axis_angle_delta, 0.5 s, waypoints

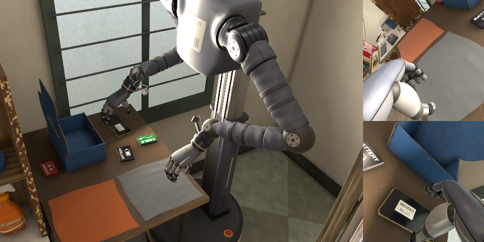R 322 -253 52, 2 -3 -100, 100 9 2, 96, tips 15 -12 123, 21 106 124, 4 106 125, -13 107 122, -28 104 102. L 272 209 92, 2 3 -100, -99 16 -2, 50, tips 15 -14 124, 21 -79 126, 4 -79 126, -12 -80 122, -27 -82 109. Base. Camera 822 1012 1086, -44 -66 -61, -86 51 7

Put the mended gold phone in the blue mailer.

right position: 0.0 -0.1 -4.1; rotation: 0.10 0.72 0.69 0.7
left position: 0.0 0.0 -0.1; gripper: 5.0; thumb: 0.0 0.0 0.0; index: 0.0 0.0 0.0; middle: 0.0 0.1 0.0; ring: 0.0 -0.1 0.0
